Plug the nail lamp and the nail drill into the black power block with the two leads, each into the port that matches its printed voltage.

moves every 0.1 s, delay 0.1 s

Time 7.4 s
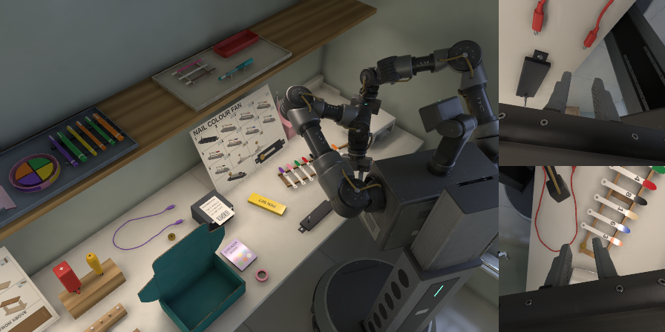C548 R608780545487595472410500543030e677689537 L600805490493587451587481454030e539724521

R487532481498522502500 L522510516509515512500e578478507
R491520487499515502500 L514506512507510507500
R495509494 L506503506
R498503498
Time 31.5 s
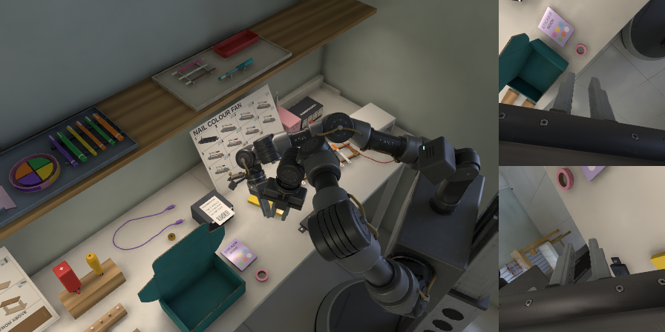C548 R511791450531574441471567568021e565727494 L516747419488599498595510470021e539672359

B571502523
B570502523
B568502522
B565502521
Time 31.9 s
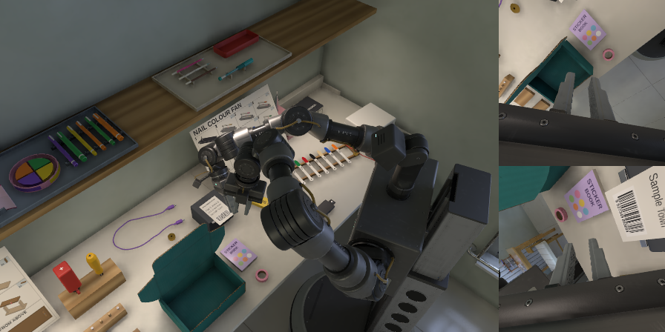C548 R481791454535574443466567566021e533727502 L488747424489599497597510476021e516672366

B561502519
B554501516
L502499500 B550501514
R501499501 B543501513
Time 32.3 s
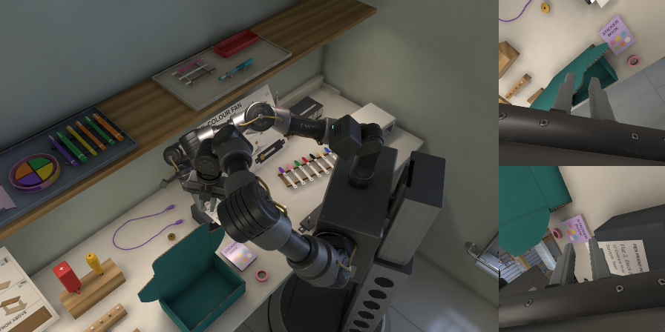C548 R455791456538574445462567564021e503727507 L464747427489599496598510482021e495672370

B535501511
B526501507
B519501504
B510501501
